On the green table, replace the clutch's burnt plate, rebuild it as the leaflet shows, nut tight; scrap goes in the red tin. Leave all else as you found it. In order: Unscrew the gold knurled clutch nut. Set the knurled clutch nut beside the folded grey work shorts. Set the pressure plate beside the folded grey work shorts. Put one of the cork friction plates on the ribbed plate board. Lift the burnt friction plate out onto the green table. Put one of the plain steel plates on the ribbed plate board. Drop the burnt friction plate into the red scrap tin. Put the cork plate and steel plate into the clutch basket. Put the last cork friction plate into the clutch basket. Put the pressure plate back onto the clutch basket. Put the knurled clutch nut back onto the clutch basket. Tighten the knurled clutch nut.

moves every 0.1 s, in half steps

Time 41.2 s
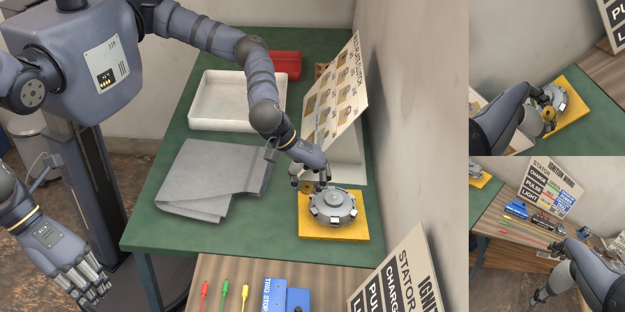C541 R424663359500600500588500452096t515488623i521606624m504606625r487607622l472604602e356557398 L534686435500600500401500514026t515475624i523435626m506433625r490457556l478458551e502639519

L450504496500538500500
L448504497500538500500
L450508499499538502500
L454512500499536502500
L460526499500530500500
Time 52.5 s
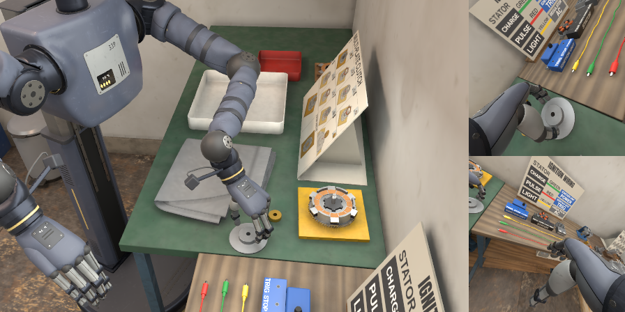C541 R424663359500600500588500452096t515488623i521606624m504606625r487607622l472604602e356557399 L499702418500600500425500566057t515490624i524418625m506417625r490460566l479461559e497649514

L524432509e519460508
L544436515500498500500
L567450522500496500500
L589470530500494500500
L604486534500494500500
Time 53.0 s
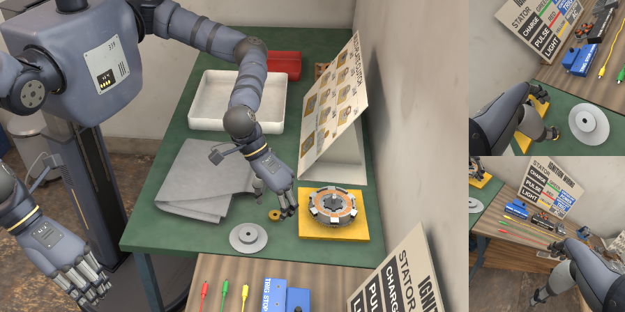C541 R424663359500600500588500452096t515488623i521606624m504606625r487607622l472604602e356557399 L516689424500600500423500563057t515490624i524418625m506417625r490460566l479461559e502641520

L608496535500494500500
L608498535500494500500
L607500536500494500500e511486522
L599500533500494500500
L586500527500494500500
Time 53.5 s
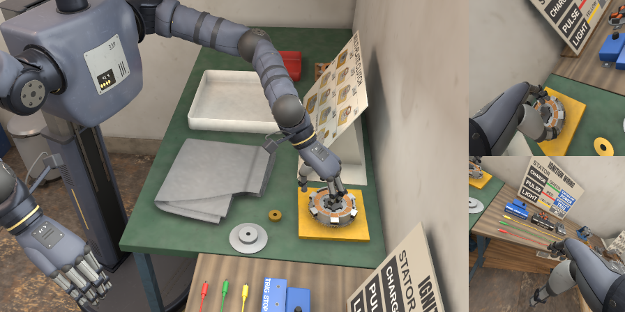C541 R424663359500600500588500452096t515488623i521606624m504606625r487607622l472604602e356557399 L543689433500600500419499559057t515490624i524418625m506417625r490460566l479461559e505638526

L567500522
L546498516498496499500
L525500510
L510500503
hold
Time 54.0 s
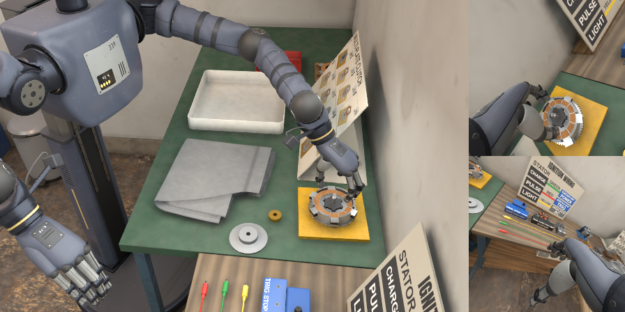C541 R424663359500600500588500452096t515488623i521606624m504606625r487607622l472604602e356557399 L552689436500600500418500557057t515490624i524418625m506417625r490460566l479461559e505638526

hold
hold
Lt500501500i500497500m500499500
Lt500512500i500484498m500491499r500500504l500500501
Lt500528496i499468491m499478496r498491528l500500515
Lt500538487i497461484m498462488r495456547l496480540
